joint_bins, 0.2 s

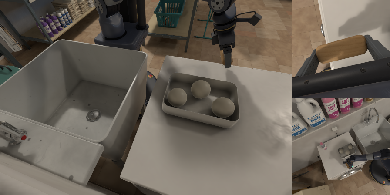R joints -68 54 50 12 56 146, 278 638 366, -3 38 -92, 99 11 1, 94. Torso joints 440. Camera 829 489 732, -57 -22 -79, -31 95 -4

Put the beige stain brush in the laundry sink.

137 103 166 133 117 114 194 128
